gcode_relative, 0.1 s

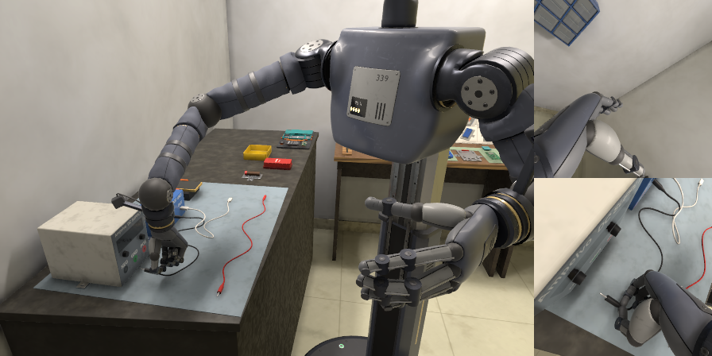R 571 -238 28, 40 30 -87, -65 -57 -50, 0, tips 17 38 107, 19 52 109, 6 45 65, -10 42 58, -22 41 53. L 488 306 378, 60 -80 -5, -78 -60 16, 96, tips 15 12 123, 21 -106 124, 4 -106 125, -13 -107 122, -28 -104 102. Base. Camera 792 524 603, -54 -74 -39, -80 60 -2

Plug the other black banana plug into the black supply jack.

T1 G91 G1 X4.7 Y-5.5 Z0.1
T1 M100 (thumb) 0.5 1.0 -1.0
T1 M100 (index) 0.7 -1.0 -1.0
T1 M100 (little) -0.4 0.5 -0.9
